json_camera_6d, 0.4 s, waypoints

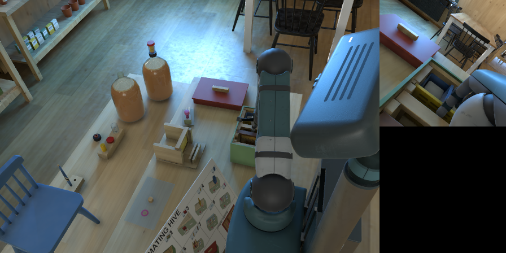R 287 2 1504, -6 62 79, 31 -74 60, 13, tips 16 27 124, 15 66 126, 7 45 63. Base. Camera 2065, -8 -67 -74
{"arm": {"position": [0.287, 0.002, 1.504], "rotation": [-0.949, -0.278, 0.147, 0.309, -0.738, 0.600], "gripper": 0.013, "thumb": [0.016, 0.027, 0.124], "index": [0.015, 0.066, 0.126], "middle": [0.007, 0.045, 0.063]}, "base": [0.000, 0.000, 0.000]}

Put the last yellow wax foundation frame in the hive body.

{"arm": {"position": [0.286, -0.007, 1.495], "rotation": [-0.948, -0.283, 0.147, 0.313, -0.733, 0.604], "gripper": 0.013, "thumb": [0.016, 0.027, 0.124], "index": [0.015, 0.067, 0.126], "middle": [0.007, 0.044, 0.069]}, "base": [0.000, 0.000, 0.000]}
